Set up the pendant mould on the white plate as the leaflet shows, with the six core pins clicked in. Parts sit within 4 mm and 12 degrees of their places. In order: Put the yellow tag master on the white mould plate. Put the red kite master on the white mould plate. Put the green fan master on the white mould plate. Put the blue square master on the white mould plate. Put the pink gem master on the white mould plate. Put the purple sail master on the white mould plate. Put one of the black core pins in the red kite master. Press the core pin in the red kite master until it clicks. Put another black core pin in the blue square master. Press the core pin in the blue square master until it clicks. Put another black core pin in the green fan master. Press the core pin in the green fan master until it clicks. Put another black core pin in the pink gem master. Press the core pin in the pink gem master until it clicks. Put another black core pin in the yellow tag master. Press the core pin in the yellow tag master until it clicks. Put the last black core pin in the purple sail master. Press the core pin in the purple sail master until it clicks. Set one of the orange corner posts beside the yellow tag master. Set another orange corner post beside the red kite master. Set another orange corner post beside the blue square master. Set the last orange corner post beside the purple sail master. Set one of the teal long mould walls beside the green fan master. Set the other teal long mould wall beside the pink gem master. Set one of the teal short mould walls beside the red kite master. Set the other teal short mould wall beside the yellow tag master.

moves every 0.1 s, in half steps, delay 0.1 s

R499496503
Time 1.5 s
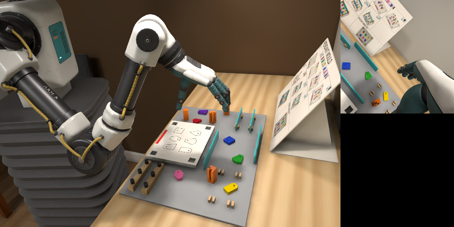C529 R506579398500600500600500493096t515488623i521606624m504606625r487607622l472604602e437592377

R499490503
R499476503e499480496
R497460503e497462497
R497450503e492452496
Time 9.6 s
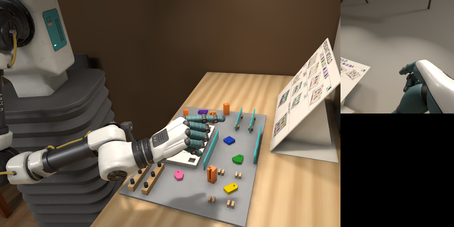C529 R508590376585545527549414489072t515488623i515605624m506544574r490540566l479538560e377596372

R513528544480480530500
R508526542478480529500
R505524539477478527500
R501520535477480525500
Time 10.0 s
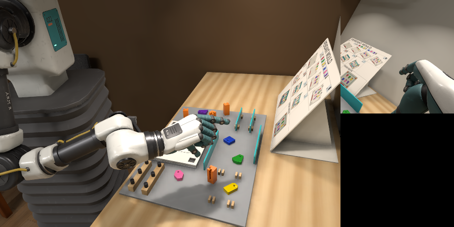C529 R510597386569565531567426506072t515488623i515605624m506544574r490540566l479538560e383598376

R496520533479480524500
R493516530479480524500
R490514527480480523500
R487512523480480522500
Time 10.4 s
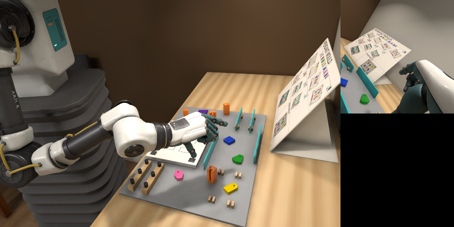C529 R509602392553580528576440526072t515488623i515605624m506544574r490540566l479538560e390599379

R484512520482480521500
R483508518481480519500
R482506516483480518500
R482504515483482518500
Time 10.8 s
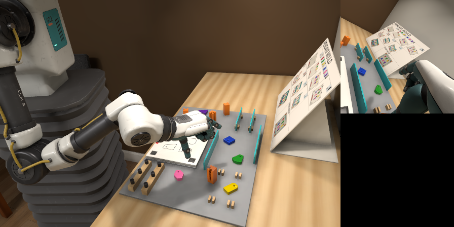C529 R506606395537590523578456544072t515488623i515605624m506544574r490540566l479538560e396600381

R481504513485482518500
R480502511486482515500
R480500509486484515500
R479498507486484515500
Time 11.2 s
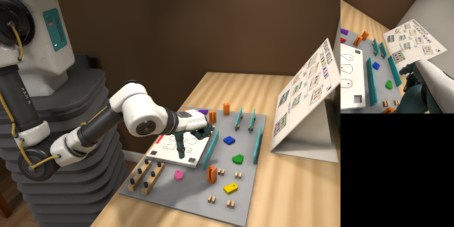C529 R501607397524596517576471558072t515488623i515605624m506544574r490540566l479538560e401600384

R479496507488484515500
R480496504489486512500
R482496504489488512500
R482496502489488512500
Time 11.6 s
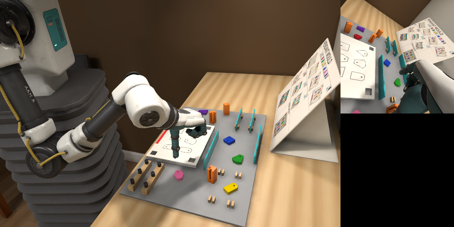C529 R497607398514598511572483567072t515488623i515605624m506544574r490540566l479538560e405599385

R484494501491488510500
R484494503492490509500
R486496503494492508500
R488494502494492506500
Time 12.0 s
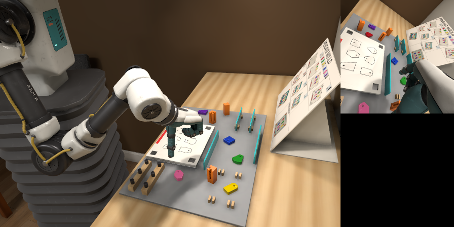C529 R493607398506600505567492573072t515488623i515605624m506544574r490540566l479538560e408599387

R490494501494492506500
R490494501496494506500
R492496501497496505500
R494496500497496503500
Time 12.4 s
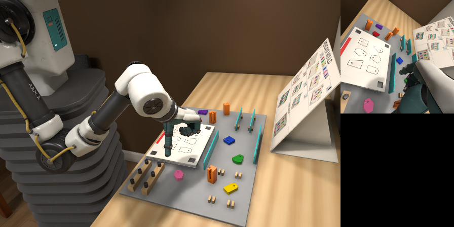C529 R491606397502600502564498577072t515488623i515605624m506544574r490540566l479538560e411598388

R496496501
hold
hold
R499498503
hold
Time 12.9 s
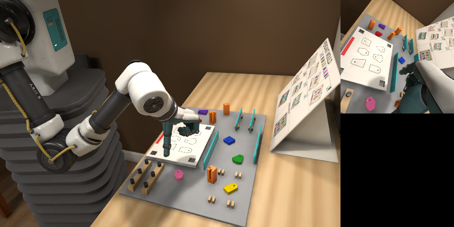C529 R490606397500600500563500578072t515488623i515605624m506544574r490540566l479538560e411598388

R497496505
hold
hold
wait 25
R527502487500508500500t500506502i500488502
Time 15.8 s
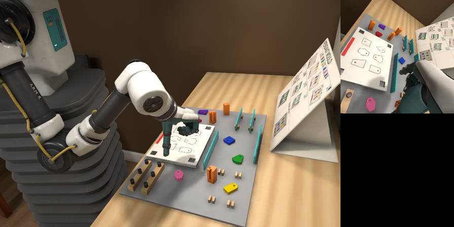C529 R490606397500600500563500578072t515488623i515605624m506544574r490540566l479538560e411598389

R557512470500518500500t500512502i500483502
R588530454498526501500t500511501i500485501
R600548445498530501500t500511500i500489500
R602554445497532499500t500509499i500489500
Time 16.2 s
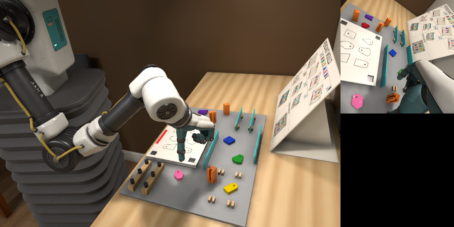C529 R502610391499600500572500570052t515499625i515589626m506544574r490540566l479538560e416596386

R595550449499530498500t500510500i500496500
R577532459499524498500t500511500i500496500
R559514468497520499500t500506500i500493499l500501499
R534500482t501524497i502473495m500500497r500501498l500501498
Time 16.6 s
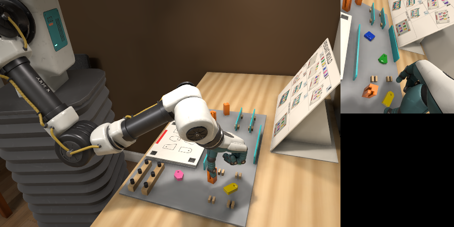C529 R520619381499600500583501555036t515512625i515581626m506544574r490540566l479538560e427591385

Rt500503500i500499500m500499500r500501500l500501500
Rm500500501r500500501
R497496503499500498500l500500501
hold
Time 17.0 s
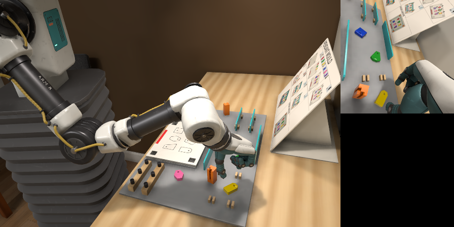C529 R523619379499600499585501552027t515518624i515576625m506543574r490540566l479540560e430589385

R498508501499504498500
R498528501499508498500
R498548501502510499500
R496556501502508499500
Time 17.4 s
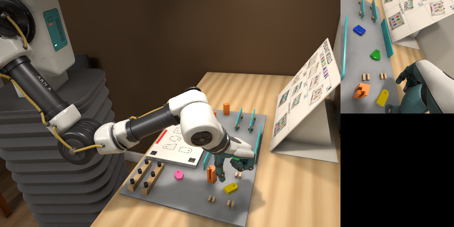C529 R523623379500600499587500550030t515516625i515578625m506544575r490540566l478539560e429590385

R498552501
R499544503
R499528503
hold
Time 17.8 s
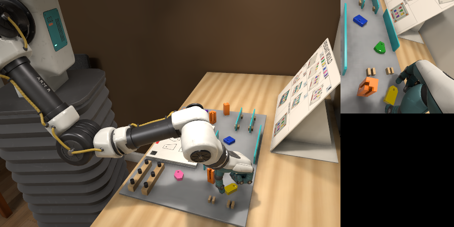C529 R523633379500600500588500547030t515516625i515578625m506544575r490540566l478539560e427592387

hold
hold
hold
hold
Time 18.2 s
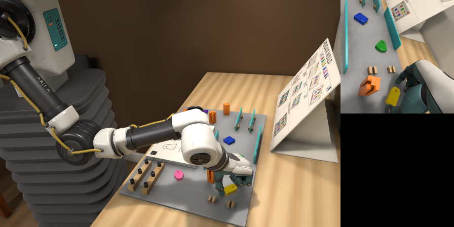C529 R523634379500600500588500547030t515516625i515578625m506544575r490540566l478539560e426592387

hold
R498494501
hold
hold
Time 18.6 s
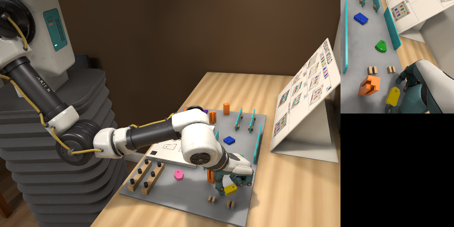C529 R523634379500600500588500547030t515516625i515578625m506544575r490540566l478539560e426592387

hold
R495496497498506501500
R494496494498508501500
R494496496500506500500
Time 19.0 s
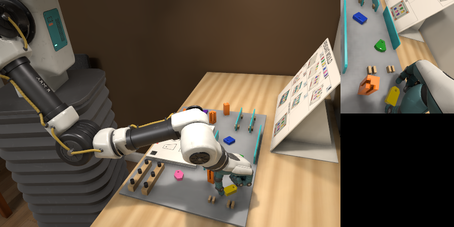C529 R522634378500600499589500545030t515516625i515578625m506544575r490540566l478539560e426592387

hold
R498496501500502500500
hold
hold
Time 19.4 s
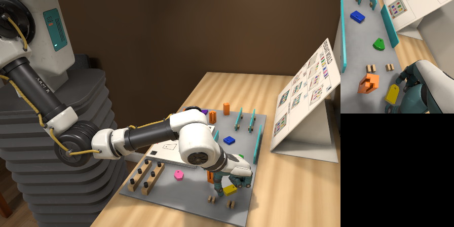C529 R522634378500600500590500543030t515516625i515578625m506544575r490540566l478539560e425592386

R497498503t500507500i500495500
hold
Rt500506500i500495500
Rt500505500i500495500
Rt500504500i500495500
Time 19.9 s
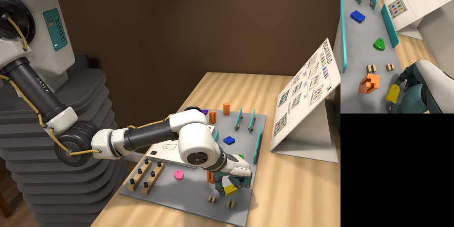C529 R522634378500600500590500543021t515522625i515573626m506544575r490540566l478539560e425593387

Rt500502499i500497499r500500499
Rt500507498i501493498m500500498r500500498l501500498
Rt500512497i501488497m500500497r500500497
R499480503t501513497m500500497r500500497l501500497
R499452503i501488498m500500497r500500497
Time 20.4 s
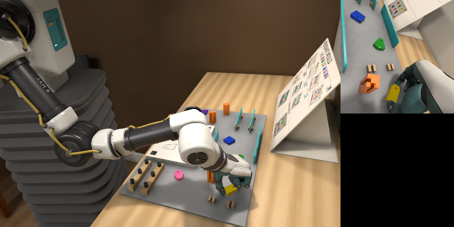C529 R522634378500600500590500543019t515523624i515572625m506544572r490540564l479539558e425592387

R492422494500506500500m500500497r500500497l501500497
R477408480500518500500m500500497r500500497
R454424458500536500500m500500497r500500497l500500498
R431458434500556500500m500500497r500500497l500500498
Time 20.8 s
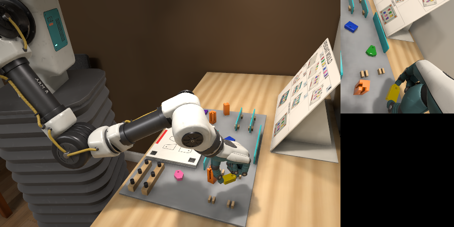C529 R519620375500600500593500536019t515524624i515572625m506544569r490540561l479540555e424592385

R414488419500570500500
R407498413500576500500m500500497r500501498l500501498
R407498413500576500500
R412498414500574500500
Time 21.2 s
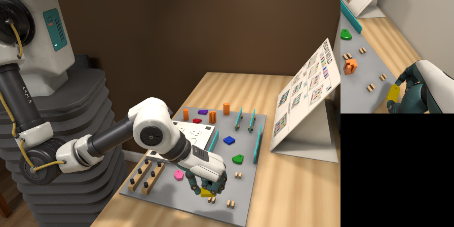C529 R503617359500600500599500490019t515524624i515572625m506544565r491540558l479540553e407596375

R410500414499576503500m500501498r499501499l500501499
R412500414499576503500
R412500414500576500500
R412500414500576500500r500501499l500501499
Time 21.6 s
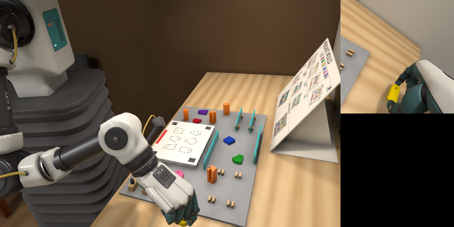C529 R485617342500600500582500442020t515524624i515572625m506545563r490541557l478541552e390594364

R413500417500574500500
R419500424499570503500
R435498438499558503500
R450498451499544503500
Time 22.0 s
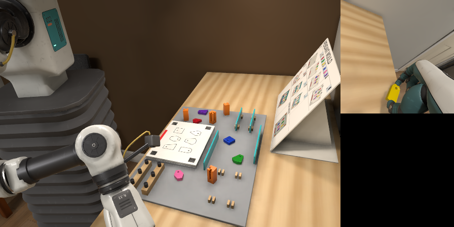C529 R469617325500600500546500411020t515524624i515572625m506545563r490542556l478542551e378583349

R471496470500528500500
R487498487
hold
R501498502
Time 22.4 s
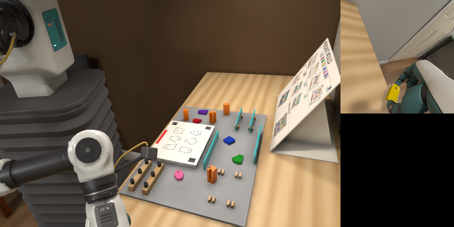C529 R463617320500600500530500405020t515524624i515572625m506545563r490542556l478542551e374575341

hold
hold
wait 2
R503498503
hold
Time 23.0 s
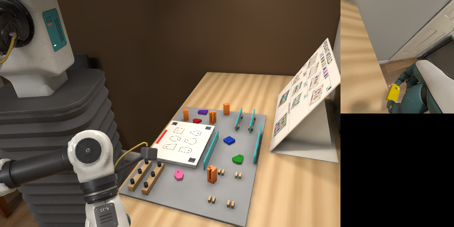C529 R463617320500600500530500405020t515524624i515572625m506545563r490542556l478542551e374575341

R503500503
hold
hold
hold
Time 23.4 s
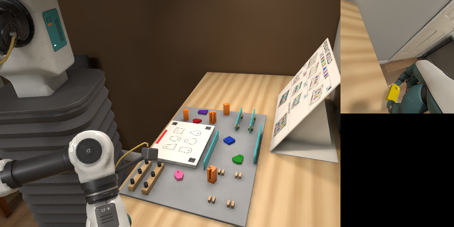C529 R463618320500600500530500405020t515524624i515572625m506545563r490542556l478542551e375576342

B499500502
B497501509
B494502520
B490503531
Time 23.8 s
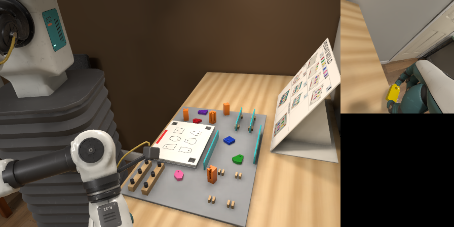C529 R465618321500600500532500405020t515524624i515572625m506545563r490542556l478542551e375576342

B486503541
B484504550
R499496503 B481505559
B479505565
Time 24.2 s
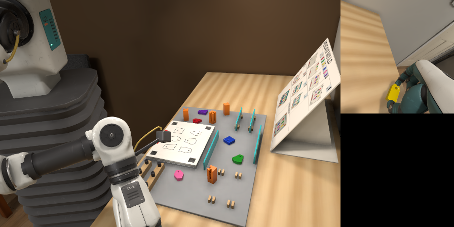C529 R474618334500600500544500410020t515524624i515572625m506545563r490542556l478542551e382576343

B476505572
B475505576
B474506580
B474506582
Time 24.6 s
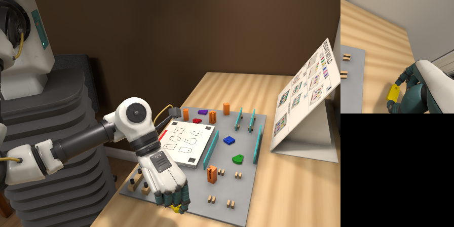C529 R487618357500600500562500421020t515524624i515572625m506545563r490542556l478542551e394576346

B474506582
B474505581
B474505579
B475505574
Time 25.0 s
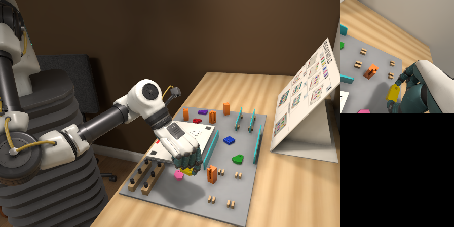C529 R494618386500600500579500439020t515524624i515572625m506545563r490542556l478542551e407576353

B477506570
B480505563
B482504556
B485504547
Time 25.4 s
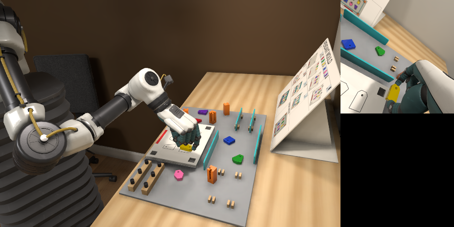C529 R494617411500600500590500455020t515524624i515572625m506545563r490542556l478542551e416576361

B488503538
B491502527
B494501517
hold
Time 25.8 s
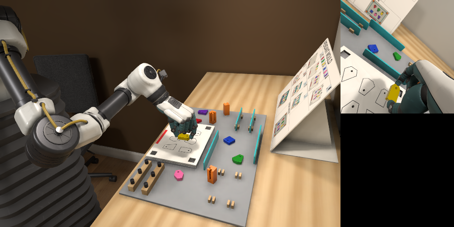C529 R493618423500600500594500465020t515524624i515572625m506545563r490542556l478542551e421576367

hold
R501502504 B500500500
R500520500500504500500
R500540494500506500500
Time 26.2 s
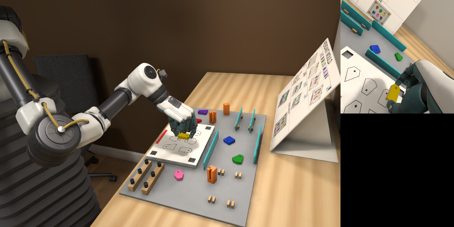C529 R493618424500600500594500465020t515524624i515572625m506545563r490542556l478542551e421576367

R500548494
R499540498
R498522501
R499506503500500500500
